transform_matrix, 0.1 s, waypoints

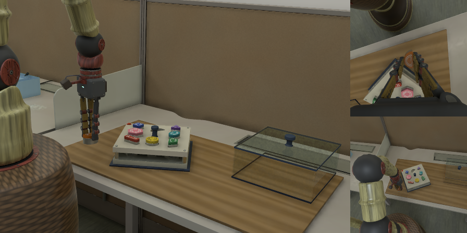R 365 231 110, 0 0 -100, -7 100 0, 26. Base. Camera -144 -891 564, 57 76 -31, 81 -58 4
matrix: -0.997 -0.072 -0.001 0.365 -0.072 0.997 0.004 0.231 0.001 0.004 -1.000 0.110; gripper: 0.026
base: 0.000 0.000 0.000

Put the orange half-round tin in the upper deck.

matrix: -0.949 -0.317 0.000 0.386 -0.317 0.949 0.001 0.232 0.000 0.001 -1.000 0.138; gripper: 0.021
base: 0.001 -0.001 0.000
